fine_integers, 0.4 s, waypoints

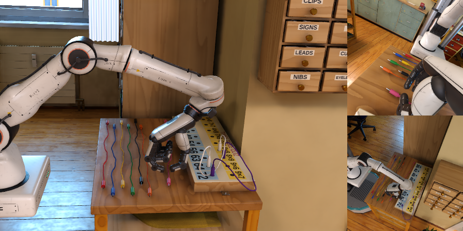R 592 -82 805, 0 -21 -98, -100 0 0, 3, tips 24 49 155, 25 85 157, 9 62 105, -14 57 94, -30 55 85. Base. Camera 454 -1249 1438, 12 93 -35, 99 -11 5
59158,-8212,80549,21075,-21112,2319,305,2426,4887,15459,2522,8480,15670,902,6164,10517,-1410,5715,9391,-3045,5514,8474,0,0,0

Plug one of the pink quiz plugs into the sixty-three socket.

59346,-9755,79039,20517,-21588,2238,302,2424,4931,15454,2519,8417,15650,881,6218,10591,-1414,5728,9381,-3014,5515,8486,4,0,0
